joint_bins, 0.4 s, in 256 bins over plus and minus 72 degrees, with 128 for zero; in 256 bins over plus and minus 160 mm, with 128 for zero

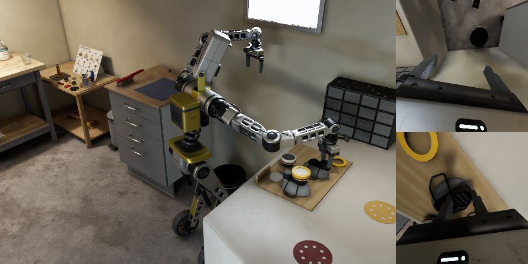R joints 43 76 -27 64 -107 100 -7, 381 -623 90, 1 -1 -100, -22 -97 0, 41. L joints 143 7 -122 65 -34 97 -134, 443 48 372, 0 0 -100, 0 100 0, 110. Torso joints 403. Base. Camera -898 -1607 1160, 43 75 -50, 86 -51 -4

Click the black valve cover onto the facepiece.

126 127 128 127 128 125 127 74 128 127 128 127 128 128 128 255 128 128 128 128
